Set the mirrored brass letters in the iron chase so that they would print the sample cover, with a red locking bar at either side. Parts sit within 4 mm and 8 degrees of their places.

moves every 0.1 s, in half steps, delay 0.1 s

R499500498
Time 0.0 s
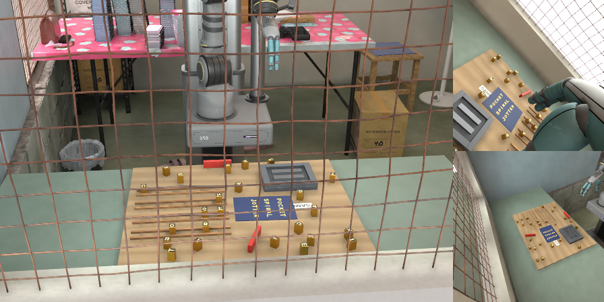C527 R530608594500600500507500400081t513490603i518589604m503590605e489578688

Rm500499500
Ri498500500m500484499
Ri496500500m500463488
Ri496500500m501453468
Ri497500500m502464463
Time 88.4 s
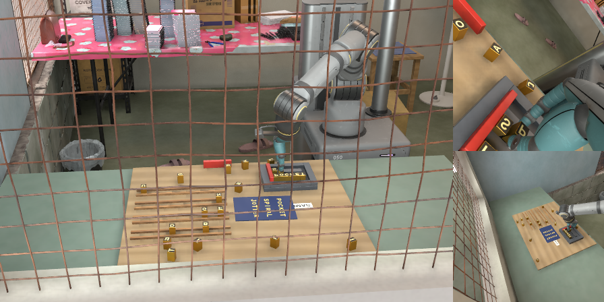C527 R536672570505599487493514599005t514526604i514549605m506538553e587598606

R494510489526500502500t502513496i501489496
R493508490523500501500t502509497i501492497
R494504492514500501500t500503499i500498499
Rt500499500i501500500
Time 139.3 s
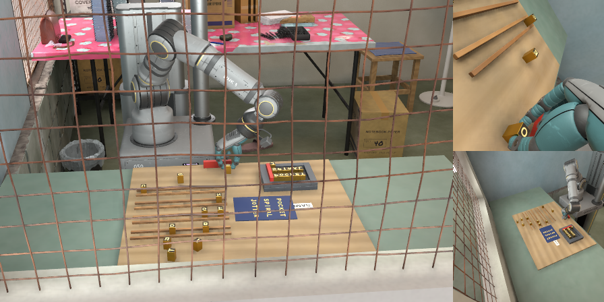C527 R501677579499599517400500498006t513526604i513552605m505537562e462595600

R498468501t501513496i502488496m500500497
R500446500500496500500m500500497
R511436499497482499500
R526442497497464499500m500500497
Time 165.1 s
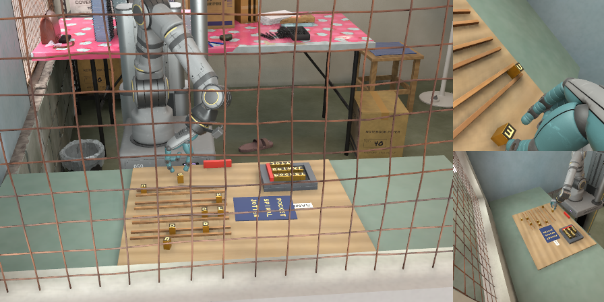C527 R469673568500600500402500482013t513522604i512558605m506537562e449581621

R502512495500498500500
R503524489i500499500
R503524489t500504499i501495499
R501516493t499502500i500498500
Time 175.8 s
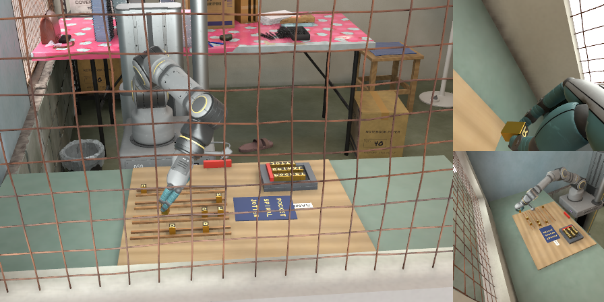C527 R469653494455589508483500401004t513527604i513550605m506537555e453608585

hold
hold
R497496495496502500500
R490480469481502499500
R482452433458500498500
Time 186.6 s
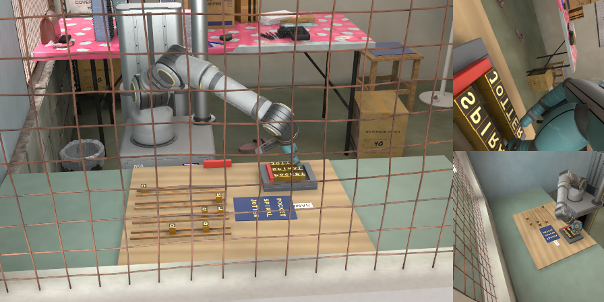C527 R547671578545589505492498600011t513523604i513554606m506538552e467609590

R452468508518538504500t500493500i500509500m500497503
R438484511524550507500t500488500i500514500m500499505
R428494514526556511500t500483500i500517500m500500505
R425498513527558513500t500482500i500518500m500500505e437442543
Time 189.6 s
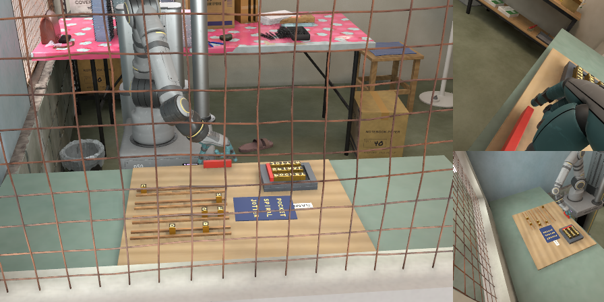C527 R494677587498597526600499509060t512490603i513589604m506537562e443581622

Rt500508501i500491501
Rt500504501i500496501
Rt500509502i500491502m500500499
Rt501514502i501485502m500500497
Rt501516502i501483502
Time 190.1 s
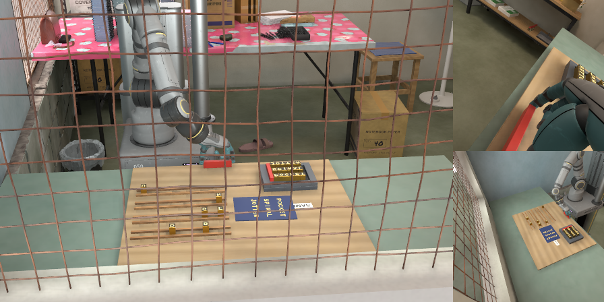C527 R493678587498597526600499509052t512495604i513583605m506537562e442581621

Rm500500497
Rt500516502i500484502m500500497
hold
hold
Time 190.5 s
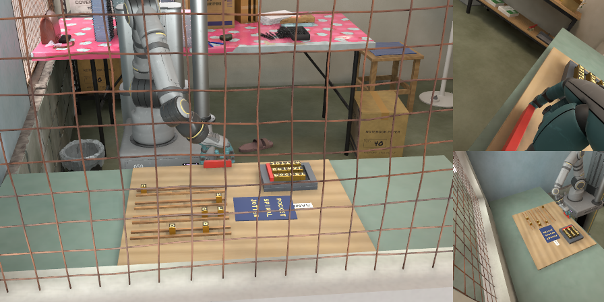C527 R493678587498597526600499509051t513496604i513582605m506537557e442581621

Rm500500497
hold
R499498498
R499492498m500501498
R499470498
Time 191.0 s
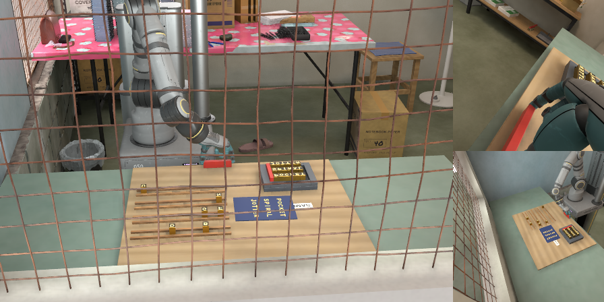C527 R493677587498597526600499509051t512496604i513582605m506537554e442581621

R502446499500504500500
R520434494498518501500
R544438485496534502500
R578460476496558502500
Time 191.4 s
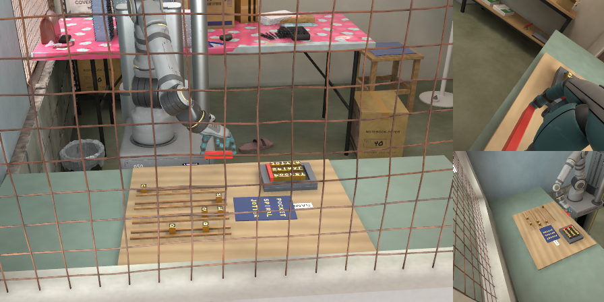C527 R495669587499597525600500503052t512496604i513582605m506538553e444579628

R601480468495578503500
R612494467495588503500
R610500468493590504500
R594500472492574502500
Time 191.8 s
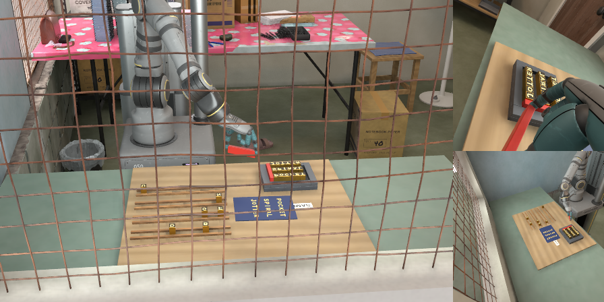C527 R513665581507598521591502459052t512496604i513582605m506538553e446579634

R574498476492558498500
R559496482492544498500
R551498486494538497500
R550498487495536498500
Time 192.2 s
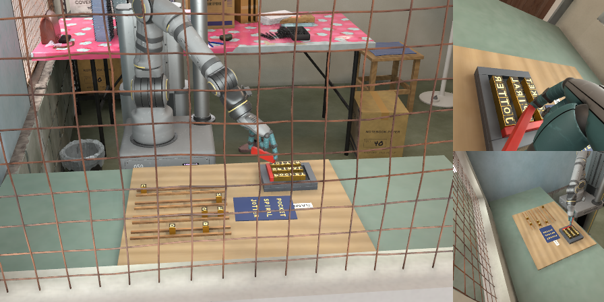C527 R526665578512598513572501430052t512496604i513582605m506538553e447579631

R551498486496540497500
R557498483495544498500e545510483
R562498480493548499500e557514483
R565498481490550499500
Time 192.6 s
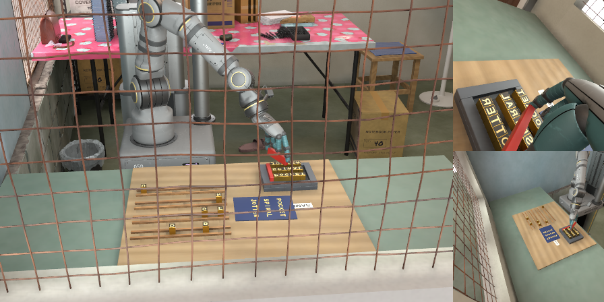C527 R536665575515599508553499415052t512496604i513582605m506538553e452581626

R567498477490556499500
R572500477489558497500
R565504481492550498500
R550508487492538498500
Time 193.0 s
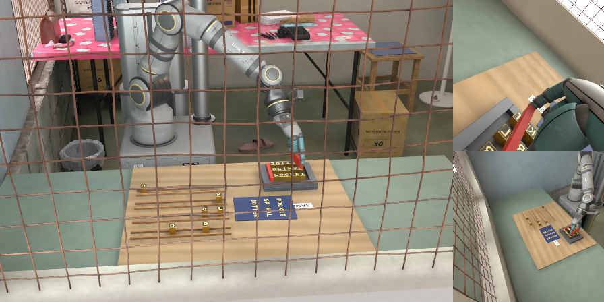C527 R548665571516599497523494403052t512496604i513582605m506538553e464585623

R528506492495522498500
hold
hold
hold
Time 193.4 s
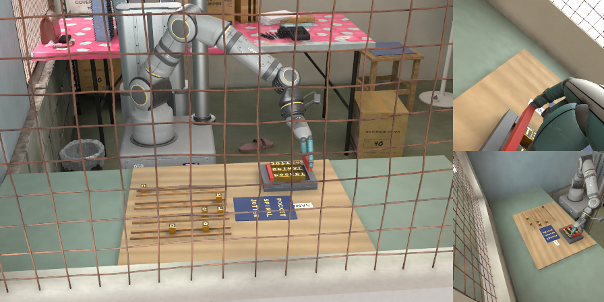C527 R553666570516598492509490401052t512496604i513582605m506538553e473589621

R497500499
R497504499500500500500
R497508499499500503500
R498510501
R498512501497500504500
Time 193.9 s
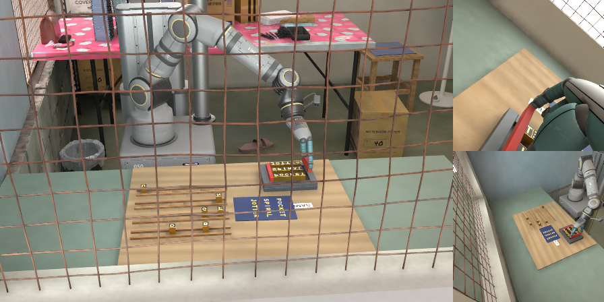C527 R553668570515598492510490401052t512496604i513582605m506538553e473590621

R497512499
R493512499499500503500
R491510496
R492510498
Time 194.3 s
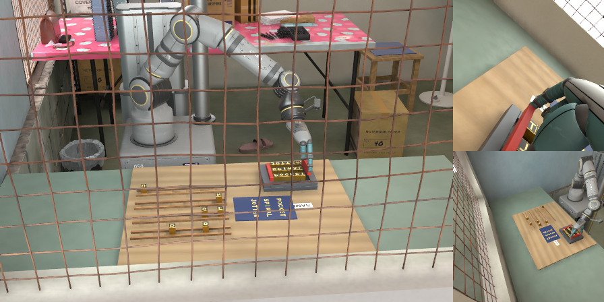C527 R553670570514599491510490401052t512496604i513582605m506538553e474590620

R495510498
R495510503499500498500
R496510505500500496500
R495510503503498494500
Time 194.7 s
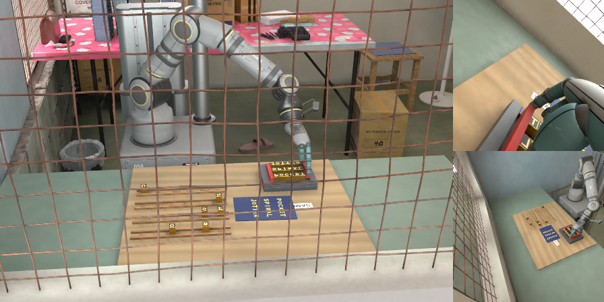C527 R552672570514599491510489401052t512496604i513582605m506538553e474591620

R496510500508498489500
R495512496512498489500
R496512493516500487500t500513502i500486502
R499508494513500491500t500505501i500494501
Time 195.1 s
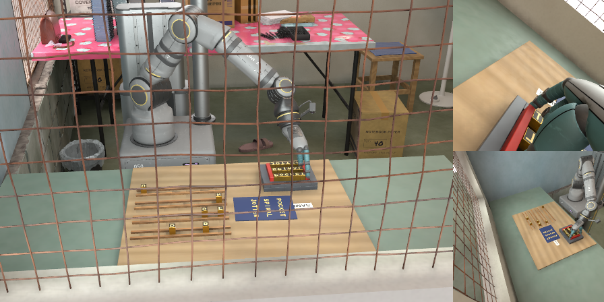C527 R552674570520598496510494401052t512495604i513582605m506538553e473590620

R498504496t501500500i500501500
R499500498t500499500
Rt500499500i500502500
Rt500499500i500502500
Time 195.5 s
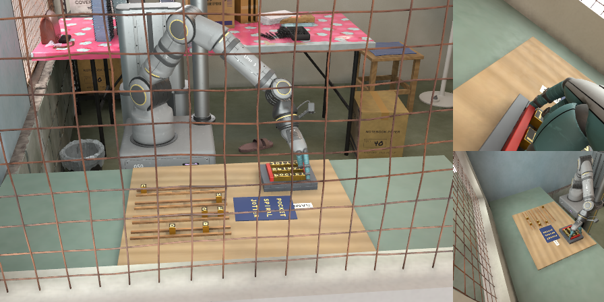C527 R552675570523597500510498401055t513493604i512584605m506538553e472590619

Rt500497499i500504499
Rt500496499i500504499m500499504
Rm500500505
Rt500499500m500500505
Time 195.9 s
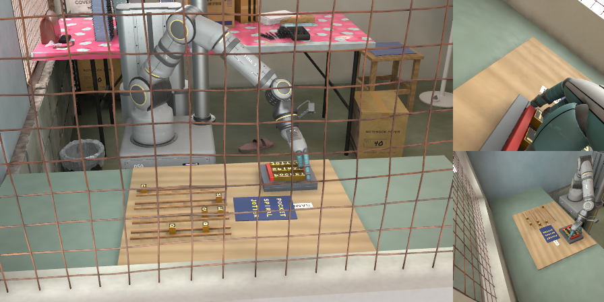C527 R552675570523597500510498401060t513489603i512588604m506537555e472590619

Rm500500505
Rm500499504
Rm500499503
R498494496
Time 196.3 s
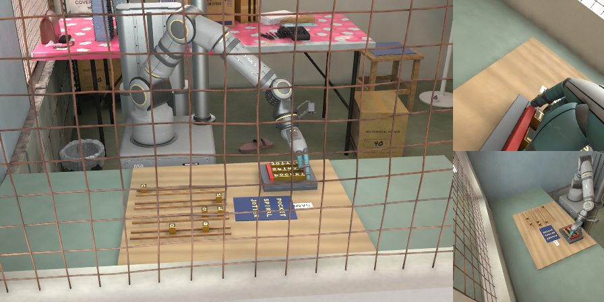C527 R552675570523597500510498401061t513489603i512588604m506536561e472590619

R498478496
R496458500
R479430507
R459408517
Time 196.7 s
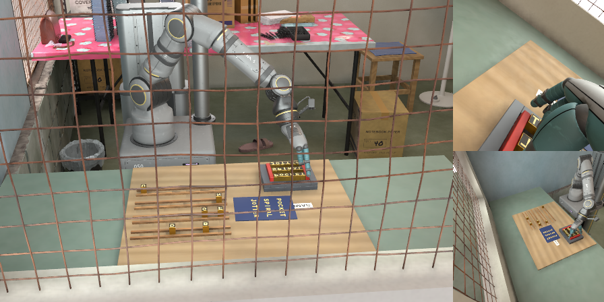C527 R552670570523597500510498401060t513489603i512588604m506536562e471589619

R431392528
R412388536
R408402536
R418424533
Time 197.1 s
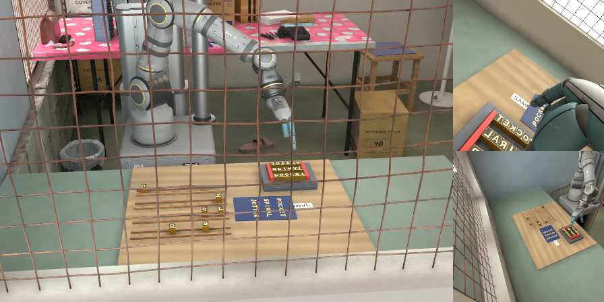C527 R540652575523597500510497401060t513489603i512588604m506536562e458582628

R445456520
R473480510
hold
hold
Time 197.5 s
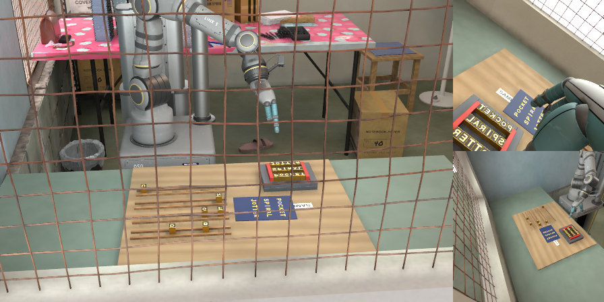C527 R531644578523597500510497401060t513489603i512588604m506536562e447579637

hold
hold
hold
hold
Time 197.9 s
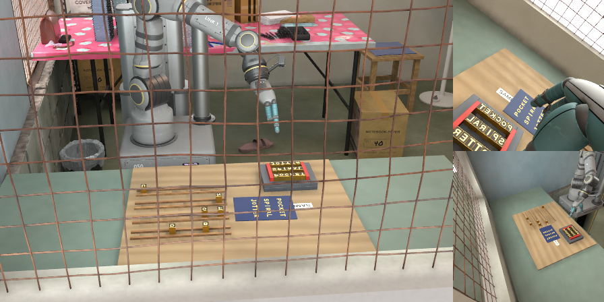C527 R531644578523597500510498401060t513489603i512588604m506536562e447579637

hold
hold
hold
hold
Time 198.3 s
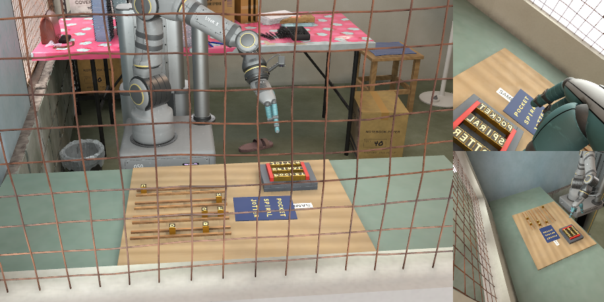C527 R531644578523597500510498401060t513489603i512588604m506536562e447579637

done
